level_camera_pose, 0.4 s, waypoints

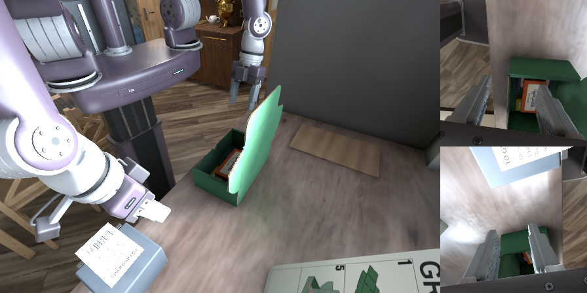R -132 338 212, 28 92 26, -77 6 64, 40. L 66 335 598, -16 97 -18, 77 1 -64, 61. Base. Camera 497, -1 66 75, 100 2 0
R467584303528592526423506564040 L516584400484597482577501436061 B500500500

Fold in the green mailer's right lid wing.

B512483573
